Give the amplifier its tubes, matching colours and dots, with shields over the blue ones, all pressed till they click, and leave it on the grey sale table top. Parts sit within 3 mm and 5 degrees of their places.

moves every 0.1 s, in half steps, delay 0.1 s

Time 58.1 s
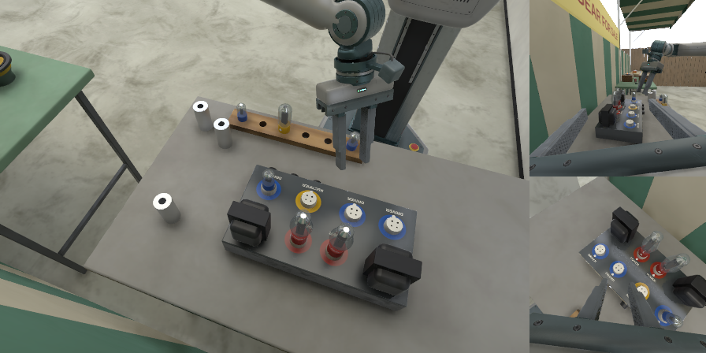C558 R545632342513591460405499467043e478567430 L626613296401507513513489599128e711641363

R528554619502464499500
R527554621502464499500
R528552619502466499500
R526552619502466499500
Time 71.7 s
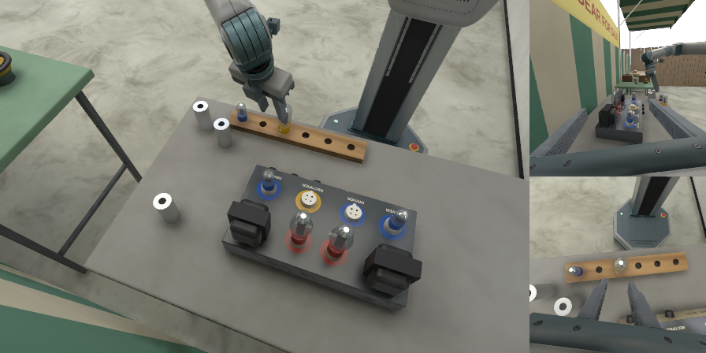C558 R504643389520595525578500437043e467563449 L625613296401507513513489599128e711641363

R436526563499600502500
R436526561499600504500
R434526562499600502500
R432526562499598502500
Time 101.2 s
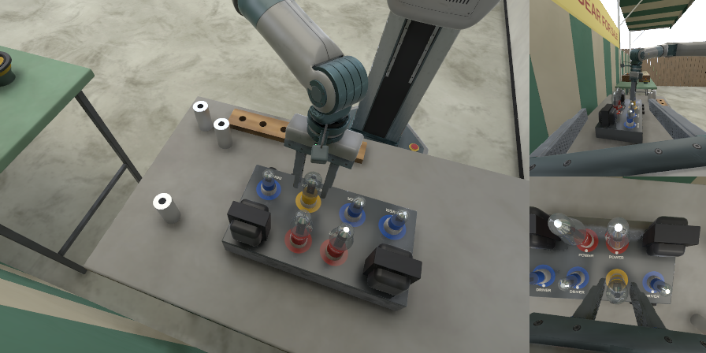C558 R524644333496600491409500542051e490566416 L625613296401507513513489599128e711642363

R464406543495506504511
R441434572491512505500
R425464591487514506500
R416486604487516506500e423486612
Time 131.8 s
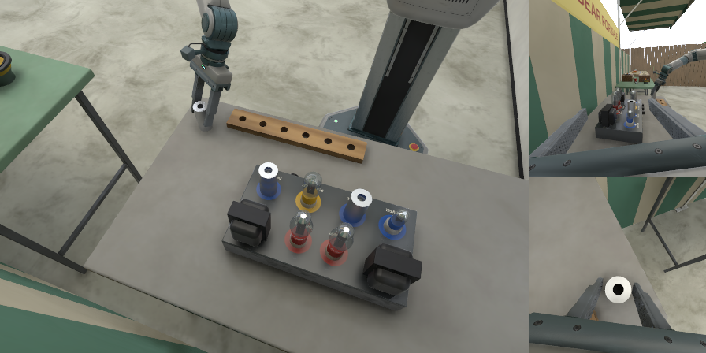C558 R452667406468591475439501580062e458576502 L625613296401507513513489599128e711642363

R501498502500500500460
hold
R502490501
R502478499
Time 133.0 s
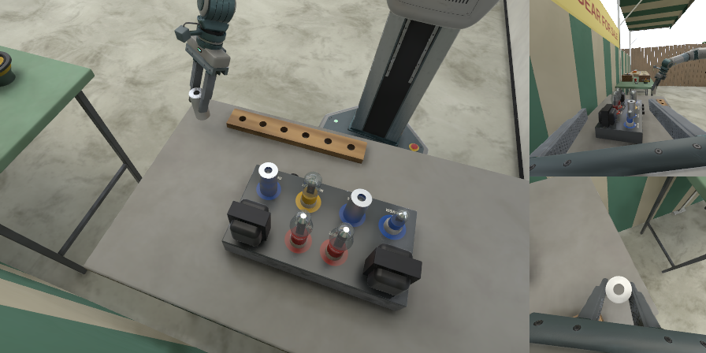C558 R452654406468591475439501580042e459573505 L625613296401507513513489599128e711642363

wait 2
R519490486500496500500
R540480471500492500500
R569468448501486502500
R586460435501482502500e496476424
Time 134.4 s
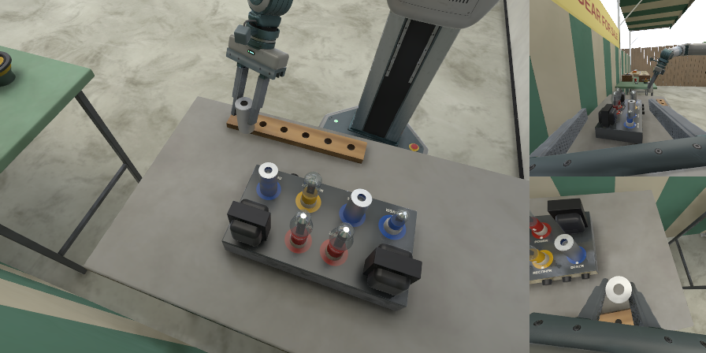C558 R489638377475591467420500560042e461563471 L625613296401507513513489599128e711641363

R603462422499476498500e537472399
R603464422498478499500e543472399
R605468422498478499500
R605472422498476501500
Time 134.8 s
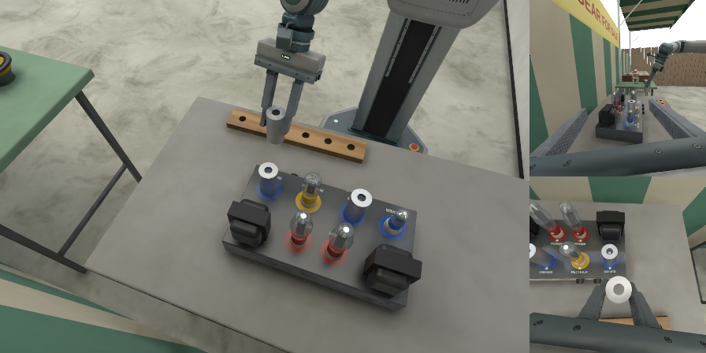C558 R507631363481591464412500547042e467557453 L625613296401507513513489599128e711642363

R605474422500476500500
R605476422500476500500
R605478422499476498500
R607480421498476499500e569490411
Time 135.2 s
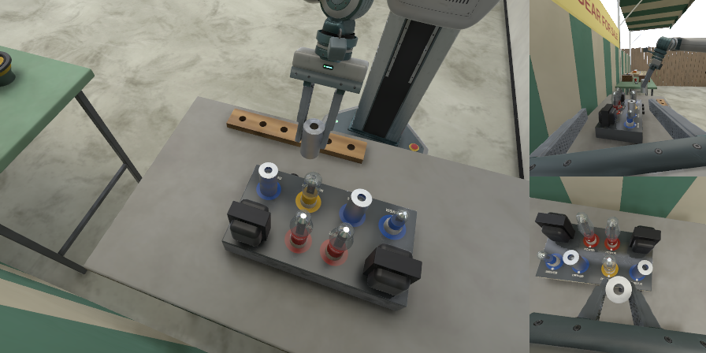C558 R526627348486592462406499534042e477554435 L625613296401507513513489599128e711642363

R607484421498476499500
R607484421498476501500
R605486422498476501500
R605486422498476501500
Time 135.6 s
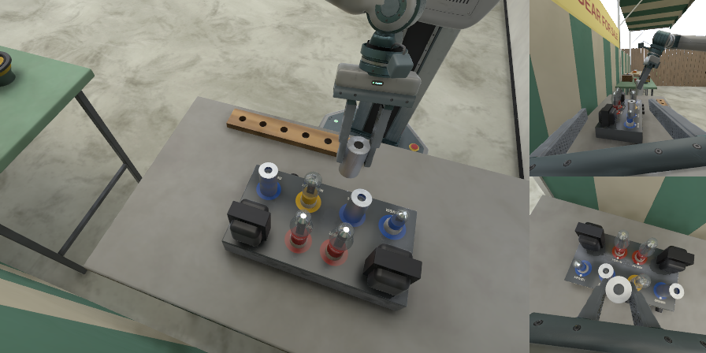C558 R545624334492592461402500520042e490552419 L626613296401507513513489599128e711642363

R605490422498476499500
R600498425498478499500
R576520444498482499500
R549540466
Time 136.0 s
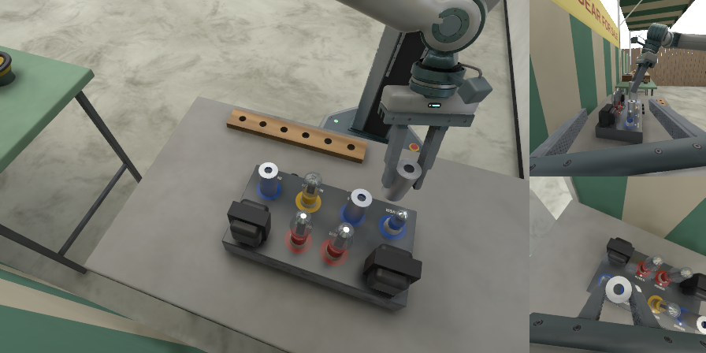C558 R564623319498592460400500506042e505554406 L626613296401507513513489599128e711642363

R521536486498494501500
R506520498
hold
hold
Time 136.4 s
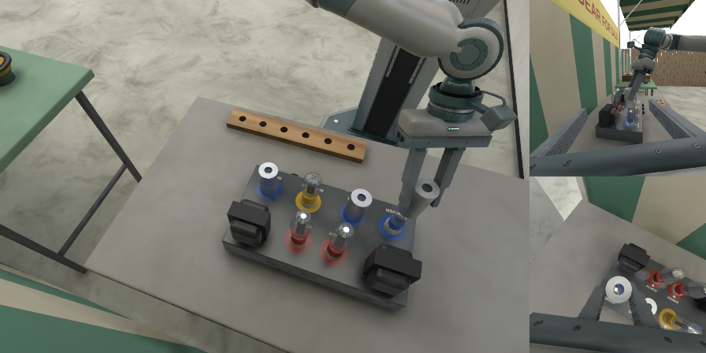C558 R570629314500591459400500501042e510558402 L625613296401507513513489599128e711642363

hold
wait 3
R497496503
hold
hold
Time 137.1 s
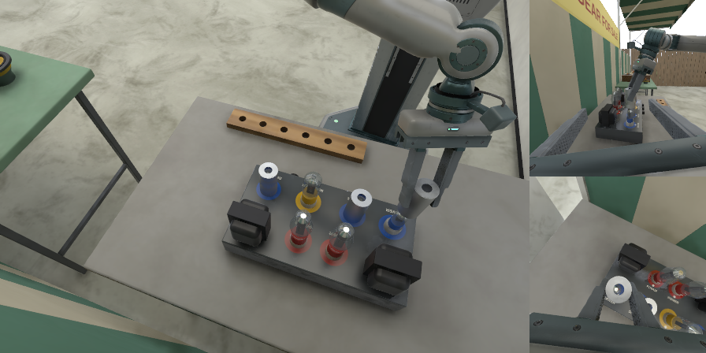C558 R570629315500591459400500500042e510558402 L626613296401507513513489599128e711642363

hold
R499518504
R499538504
R499560504
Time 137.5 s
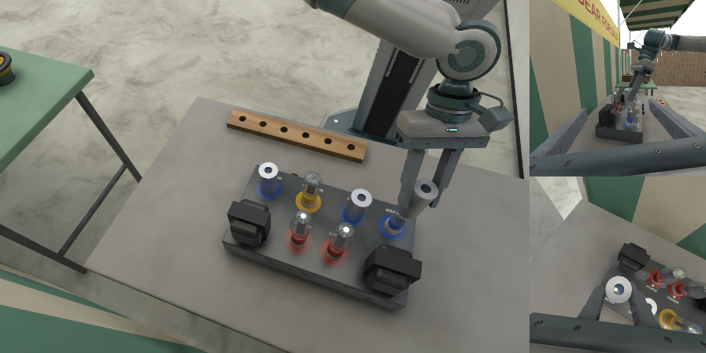C558 R570630315500591459400500500042e510558402 L626613296401507513513489599128e711642363

R499568502
R499570502
R501562502
R499546504
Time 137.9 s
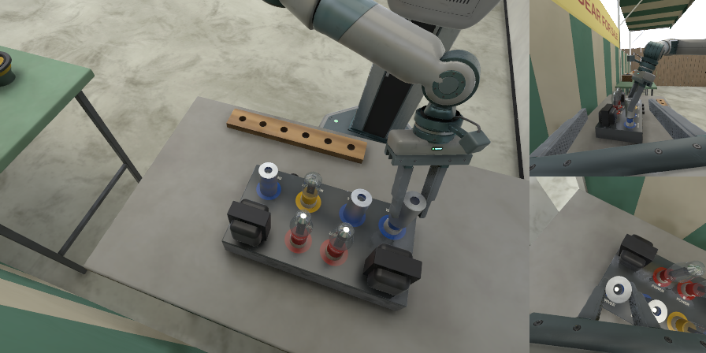C558 R570642315500591459400500500042e510565401 L626613296401507513513489599128e711642363

R499530504
R499518504
R501514502
hold
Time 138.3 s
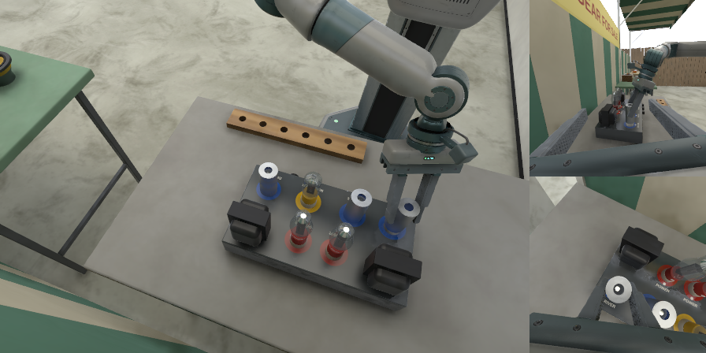C558 R570648315500591459400500500042e510570400 L626613296401507513513489599128e711642363

R499504502
hold
hold
hold
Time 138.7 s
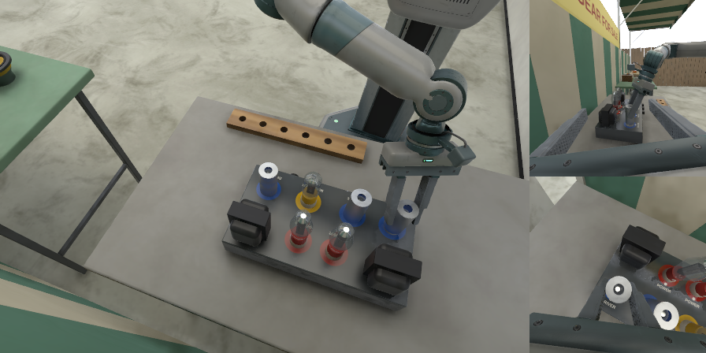C558 R570649315500591459400500500042e510571400 L626613296401507513513489599128e711642363

R499510502e505506496
R499524502e505514496
R499534502e505520496
R499534504e505520496
R499532504
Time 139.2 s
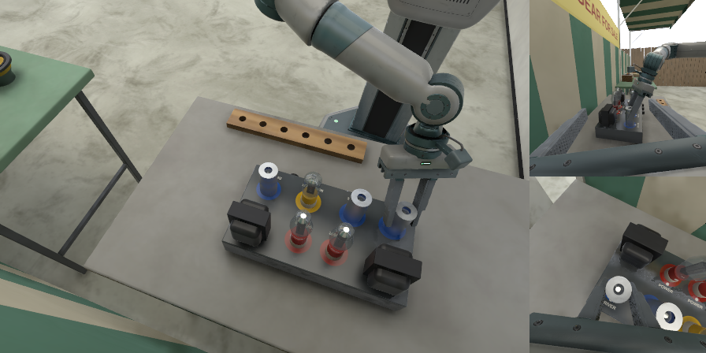C558 R570652315500591459400500500042e510571400 L626613296401507513513489599128e711642363

hold
R499526504
R497518505
R497510505
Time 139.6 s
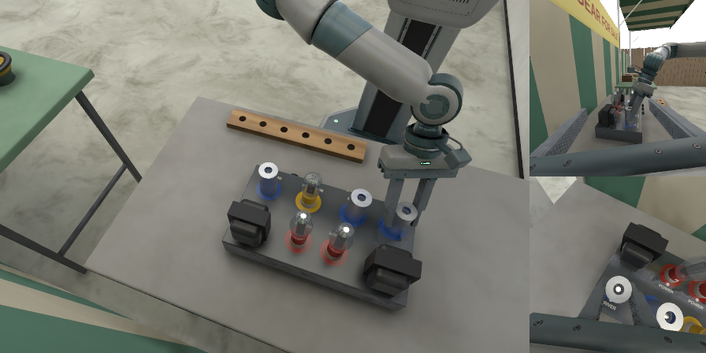C558 R570652314500591458400500500042e510571400 L626613296401507513513489599128e711642363

R497504505
R499502504
hold
hold
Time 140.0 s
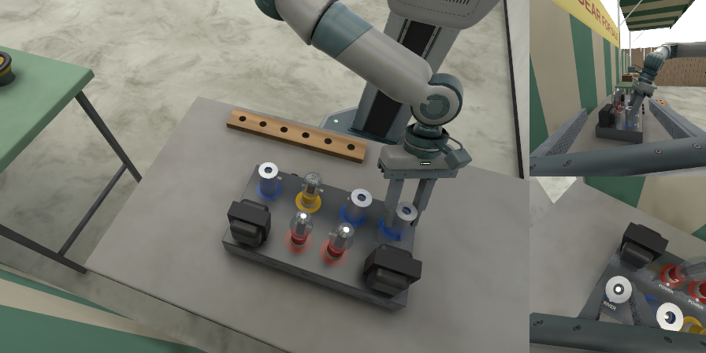C558 R570652314500591458400500500042e510571400 L626614296401507513513489599128e711642363

hold
R499498504
R499494504
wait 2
R499498504
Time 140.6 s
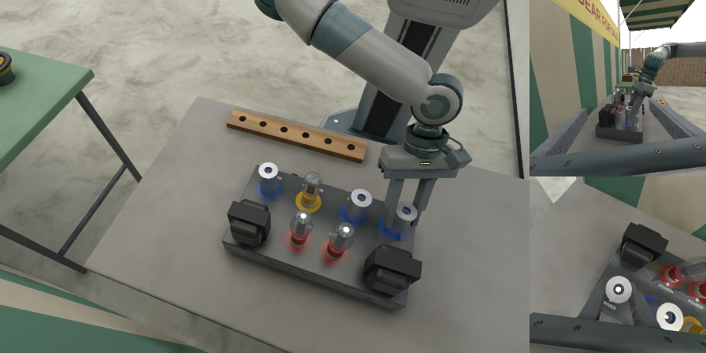C558 R570652314500591458400500500042e510571400 L626613296401507513513489599128e711642363

R499500504
hold
hold
R499500504502500499516
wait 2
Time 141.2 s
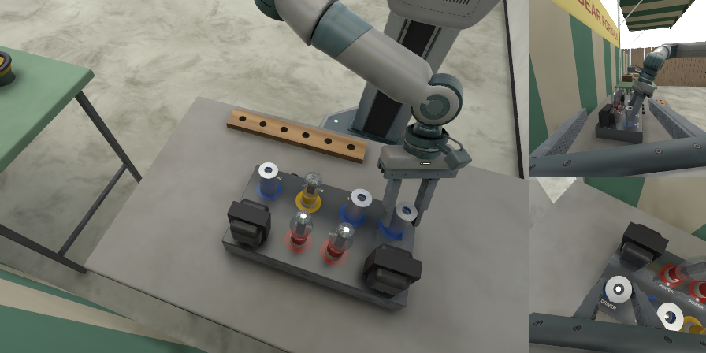C558 R570652315500591459400500500058e510571400 L626613296401507513513489599128e711642363

R499498502
R499494502
R499476502
R499454502
R499426502
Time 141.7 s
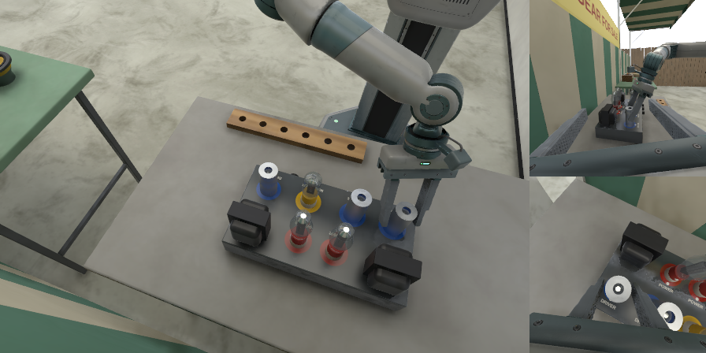C558 R570651315500591459400500500058e510571400 L626613296401507513513489599128e711642363

R499406502
R499392502
R501388504
R499390511
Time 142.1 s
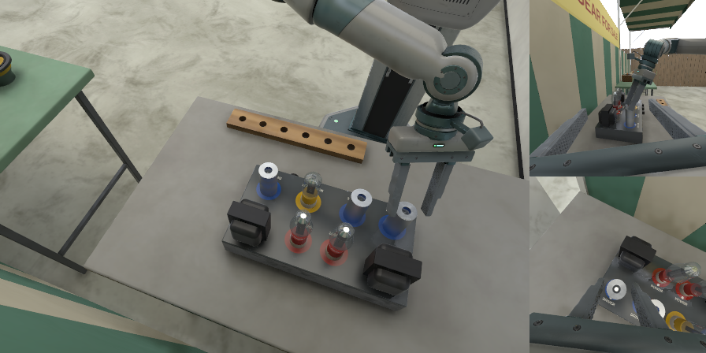C558 R570636315500591459400500500058e509562401 L626613296401507513513489599128e711642363

R499394521500502500540
R498402546500500500540
R497420571500500500540
R496464592500500500538
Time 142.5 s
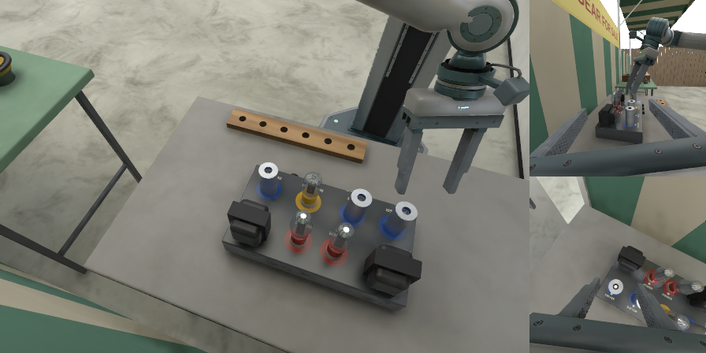C558 R570618318500591459400500501090e508551404 L626613296401507513513489599128e711642363

R497508596
R497536582
R497540559
R499528535
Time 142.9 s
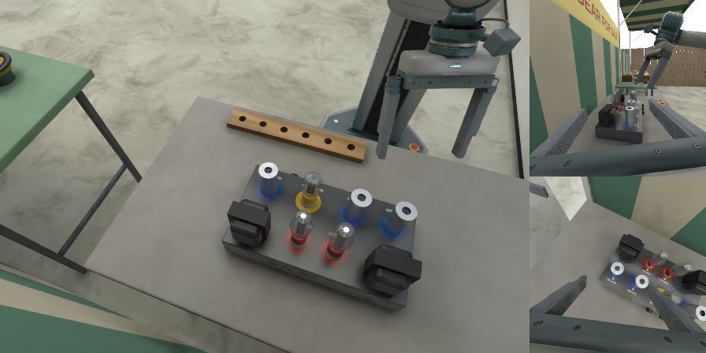C558 R569615333500591458400500501128e501548411 L626613296401507514513489599128e711642363

hold
hold
hold
hold
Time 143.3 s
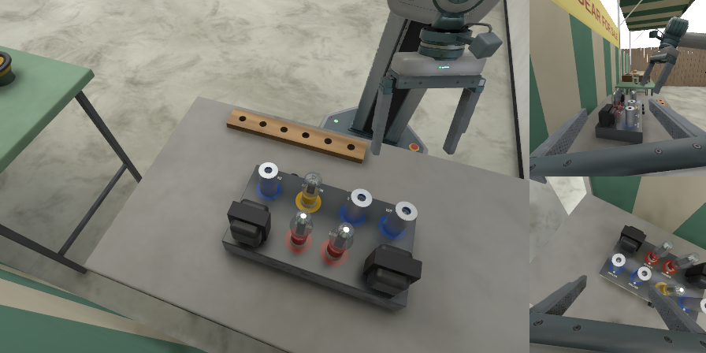C558 R570619337500591459400500501128e499549412 L626613296401507513513489599128e711642363

hold
R499498502
hold
hold
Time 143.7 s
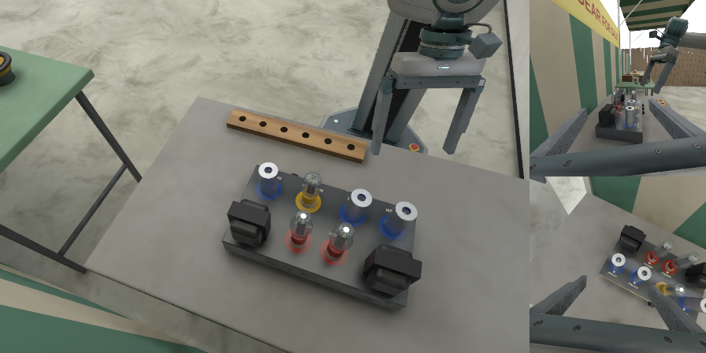C558 R569619337500591459400500501128e499549412 L626613296401507513513489599128e711642363

hold
hold
hold
hold
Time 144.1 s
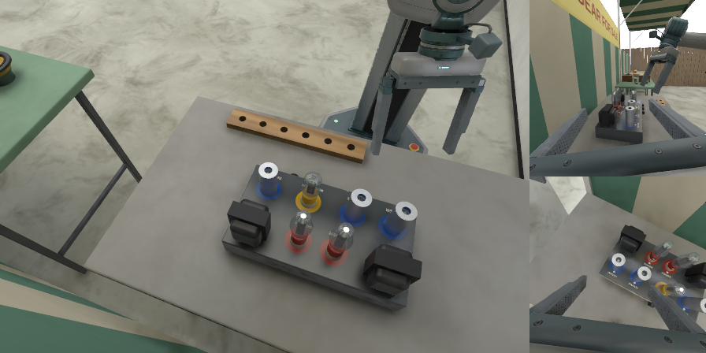C558 R569619337500591459400500501128e499549412 L626613296401507513513489599128e711642363

done
